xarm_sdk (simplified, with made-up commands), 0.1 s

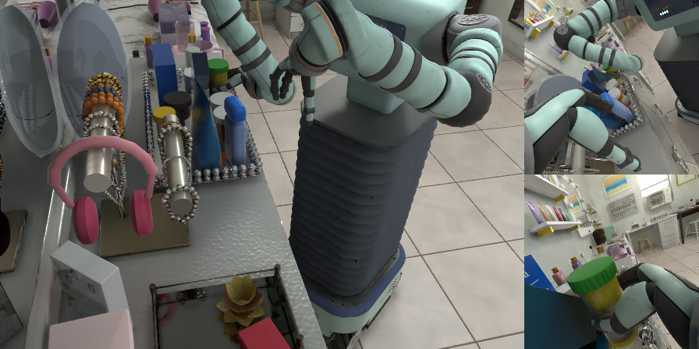R 318 -296 59, 50 -77 -39, -83 -55 2, 42, tips 14 11 104, 18 64 105, 4 67 104. L 523 90 240, -2 1 -100, 36 93 0, 79, tips 12 7 104, 17 -85 106, 4 -85 105. Camera 1097 476 648, -61 -48 -63, -64 77 3
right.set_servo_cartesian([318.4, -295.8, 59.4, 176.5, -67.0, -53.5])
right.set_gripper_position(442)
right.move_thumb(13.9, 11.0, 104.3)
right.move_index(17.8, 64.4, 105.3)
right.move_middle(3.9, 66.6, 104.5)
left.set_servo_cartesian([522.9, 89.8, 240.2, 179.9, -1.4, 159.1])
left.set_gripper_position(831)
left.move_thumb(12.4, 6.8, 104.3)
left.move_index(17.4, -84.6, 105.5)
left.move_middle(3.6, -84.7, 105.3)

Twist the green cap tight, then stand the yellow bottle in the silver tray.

right.set_servo_cartesian([318.7, -296.4, 59.1, 176.6, -66.9, -53.6])
right.set_gripper_position(283)
right.move_thumb(13.9, 29.0, 101.3)
right.move_index(16.8, 54.4, 103.3)
right.move_middle(3.8, 59.6, 102.4)
left.set_servo_cartesian([523.0, 89.6, 240.2, 179.9, -1.4, 159.1])
left.set_gripper_position(834)
left.move_thumb(12.5, 7.0, 104.9)
left.move_index(17.3, -84.5, 105.5)
left.move_middle(3.0, -85.3, 105.2)
